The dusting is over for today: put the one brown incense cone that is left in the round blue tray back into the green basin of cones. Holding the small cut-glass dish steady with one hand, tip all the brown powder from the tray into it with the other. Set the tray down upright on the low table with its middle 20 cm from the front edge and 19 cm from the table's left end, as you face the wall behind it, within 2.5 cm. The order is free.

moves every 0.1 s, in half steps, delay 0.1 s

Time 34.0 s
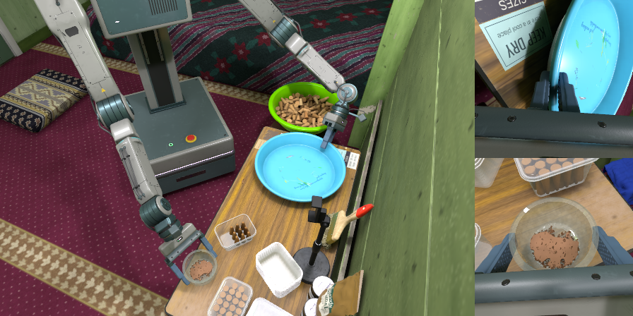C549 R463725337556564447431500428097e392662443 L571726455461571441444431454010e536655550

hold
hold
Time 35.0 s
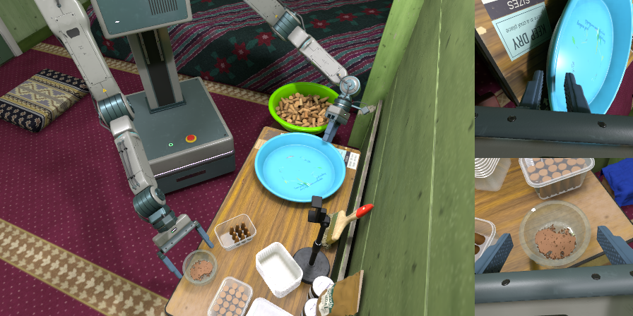C549 R459716341556565447431500428110e390666450 L574720460461570441444431455027e539651555

R458418540 L464434538
R468440530 L467450526
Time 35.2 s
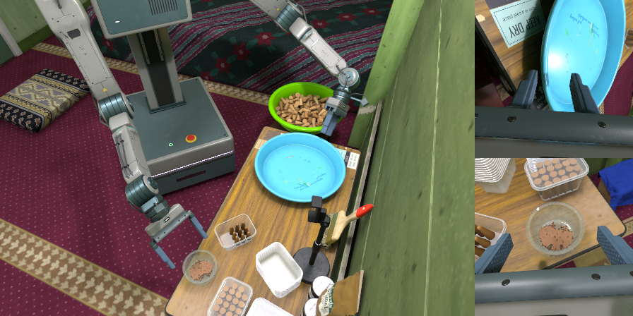C549 R455708345555564447431500428110e387669455 L572713464461571441444431455045e541646563

R484466515 L478472514500500500500
L489486506
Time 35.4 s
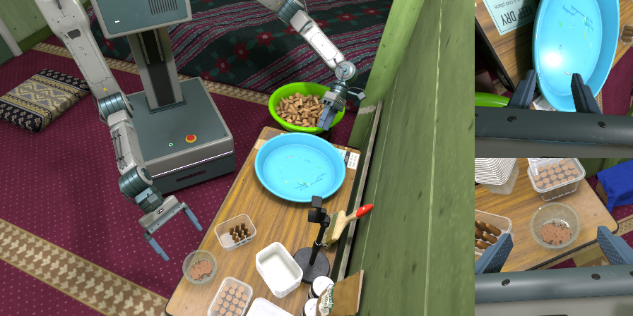C549 R452703348555564447431500428110e386671459 L569710466461571441444431454045e543642569

R498494501
hold
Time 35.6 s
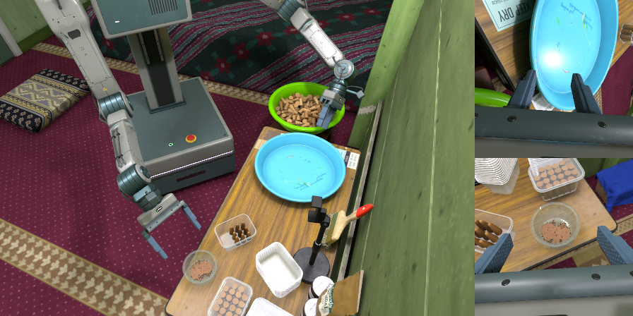C549 R452702348555565447431500428110e385672460 L568709466461571441444431454045e543640571

hold
hold
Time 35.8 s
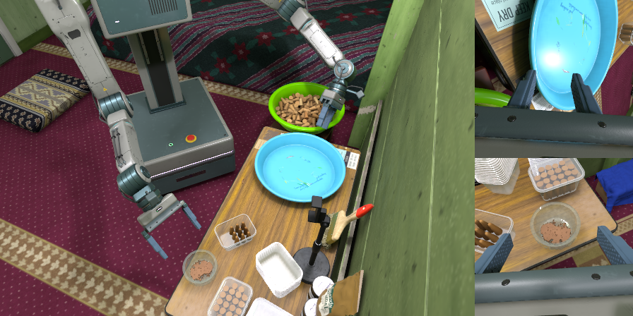C549 R452702348555565447431500428110e385672460 L568709466461571441444431454045e544640571

hold
L500498500
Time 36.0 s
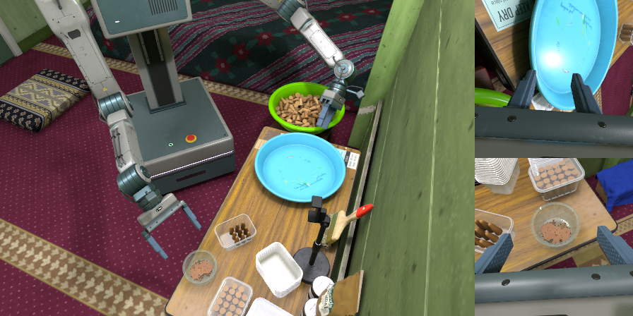C549 R452702348555564447431500428110e385672460 L568709466461571441444431454045e544640571

hold
L501498502
